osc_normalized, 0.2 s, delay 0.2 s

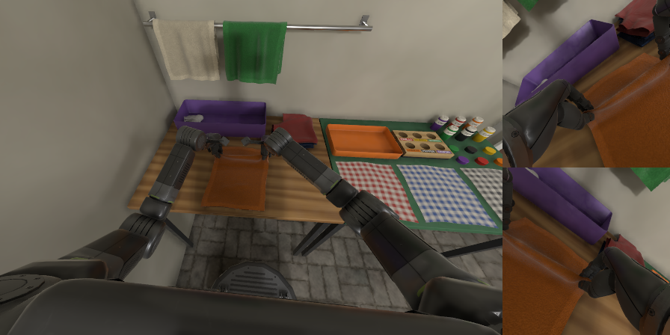R 582 -2 842, 3 9 -100, 100 8 4, 1, tips 15 35 125, 21 50 125, 3 52 126, -13 47 122, -28 49 109. L 575 194 843, 3 -9 -100, -100 6 -4, 2, tips 16 -35 125, 22 -52 126, 6 -51 126, -13 -47 122, -28 -49 109. Base. Head 5 52. Camera 75 7 1418, 60 5 -80, 9 -100 0

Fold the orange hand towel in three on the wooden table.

[-0.066, 0.001, 0.083, 0.006, -0.051, 0.012, 1.00, 0.000, 0.000, 0.000, 0.000, 0.000, 0.000, 0.000, 0.000, 0.000, 0.000, 0.000, 0.000, 0.000, 0.000, 0.000, -0.070, 0.002, 0.087, -0.001, -0.037, 0.001, 1.00, 0.000, 0.000, 0.000, 0.000, 0.000, 0.000, 0.000, 0.000, 0.000, 0.000, 0.000, 0.000, 0.000, 0.000, 0.000, 0.000, 0.000, 0.000, 0.000, 0.000]
